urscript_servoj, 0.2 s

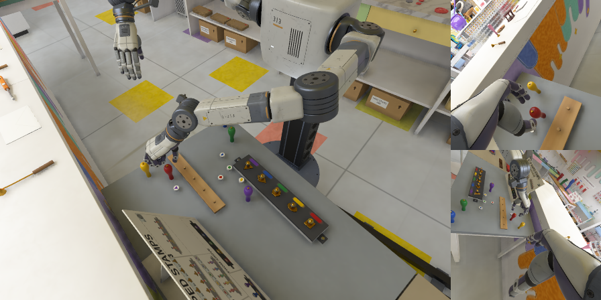R joints -38 117 42 97 129 -55 -32, 540 -319 1113, 0 0 -100, 65 76 0, 96, tips 15 -12 123, 21 106 124, 4 106 125, -13 107 122, -28 104 102. L joints 96 13 -108 69 87 -42 25, 682 -32 959, 0 0 -100, -80 60 0, 42, tips 15 -18 125, 23 -75 126, 6 -75 125, -10 -41 65, -22 -39 59. Torso joints 694. Base. Camera 885 500 1638, -42 -48 -77, -71 70 -5
servoj([-0.6710, 2.0383, 0.7292, 1.6958, 2.2527, -0.9577, -0.5571]) # right
rq_move(0) # right
set_thumb([0.015, -0.012, 0.123]) # right
set_index([0.021, 0.106, 0.124]) # right
set_middle([0.004, 0.106, 0.125]) # right
set_ring([-0.013, 0.107, 0.122]) # right
set_little([-0.028, 0.104, 0.102]) # right
servoj([1.6745, 0.2245, -1.8832, 1.1966, 1.5115, -0.7326, 0.4360]) # left
rq_move(143) # left
set_thumb([0.015, -0.018, 0.125]) # left
set_index([0.023, -0.075, 0.126]) # left
set_middle([0.006, -0.075, 0.125]) # left
set_ring([-0.010, -0.041, 0.065]) # left
set_little([-0.022, -0.039, 0.059]) # left
set_torso([0.694])
set_base([0.000, 0.000, 0.0000])

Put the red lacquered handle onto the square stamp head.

servoj([-0.6718, 2.0392, 0.7296, 1.6952, 2.2531, -0.9574, -0.5569]) # right
servoj([1.6603, 0.2259, -1.8884, 1.1967, 1.4969, -0.7198, 0.4427]) # left
set_index([0.023, -0.076, 0.125]) # left
set_little([-0.021, -0.039, 0.060]) # left
set_base([0.000, 0.000, -0.0001])
